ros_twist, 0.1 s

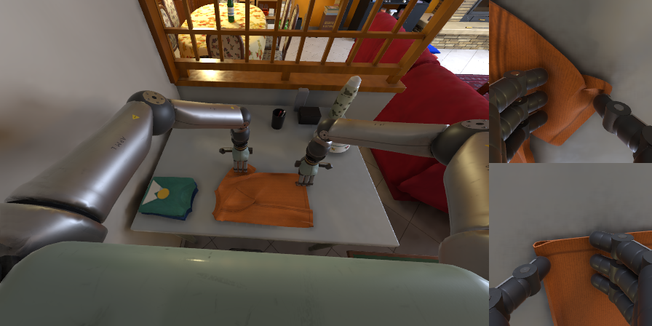R 524 -252 24, -1 0 -100, -100 0 1, 36, tips 0 -28 145, 23 26 146, 0 26 146, -23 27 147. L 584 45 27, 0 0 -100, 100 1 0, 42, tips 0 31 145, 23 -29 146, 0 -29 147, -23 -29 146. Base. Head 3 56. Camera 127 2 722, 56 3 -83, 5 -100 0

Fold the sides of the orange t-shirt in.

right_twist: {linear: {x: 0.001, y: -0.005, z: -0.012}, angular: {x: 0.00, y: 0.00, z: 0.00}}
right_gripper: {position: 0.037}
right_thumb: {thumb_x: 0.000, thumb_y: 0.000, thumb_z: 0.000}
right_index: {index_x: 0.000, index_y: 0.000, index_z: 0.000}
right_middle: {middle_x: 0.000, middle_y: 0.000, middle_z: 0.000}
right_ring: {ring_x: 0.000, ring_y: 0.000, ring_z: 0.000}
left_twist: {linear: {x: -0.003, y: 0.001, z: -0.015}, angular: {x: 0.00, y: 0.00, z: 0.00}}
left_gripper: {position: 0.042}
left_thumb: {thumb_x: 0.000, thumb_y: 0.000, thumb_z: 0.000}
left_index: {index_x: 0.000, index_y: 0.000, index_z: 0.000}
left_middle: {middle_x: 0.000, middle_y: 0.000, middle_z: 0.000}
left_ring: {ring_x: 0.000, ring_y: 0.000, ring_z: 0.000}
cmd_vel: {linear: {x: 0.000, y: 0.000}, angular: {z: 0.00}}
head: {pan: 0.00, tilt: 0.00}
